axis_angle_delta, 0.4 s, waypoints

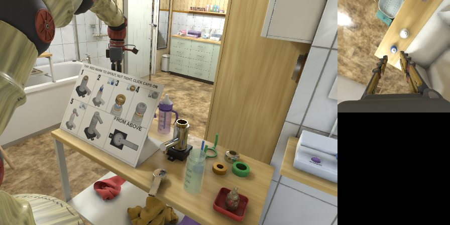R 493 660 159, -1 0 -100, -50 -87 0, 40. Camera 141 -273 503, 52 74 -43, 84 -54 8

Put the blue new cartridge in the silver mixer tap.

position: -0.2 0.0 -9.9; rotation: 0.07 -0.60 0.79 1.0; gripper: 3.9
